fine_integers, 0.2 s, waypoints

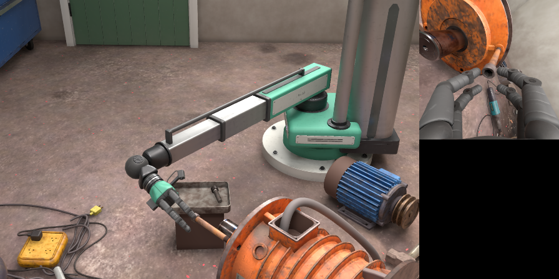R 479 831 273, -70 66 -28, 20 56 81, 28, tips 18 -22 146, 18 22 146, -18 22 147, -18 -22 146. Camera 349 1907 1184, 6 -86 -51, -100 -6 -1
47943,83134,27265,2502,-20269,-11734,2813,1833,-2217,14646,1842,2196,14626,-1842,2217,14651,-1842,-2191,14649

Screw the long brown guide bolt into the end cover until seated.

47950,83538,28110,7571,-19868,-14835,2871,1812,-2222,14719,1842,2207,14620,-1842,2190,14602,-1842,-2201,14644
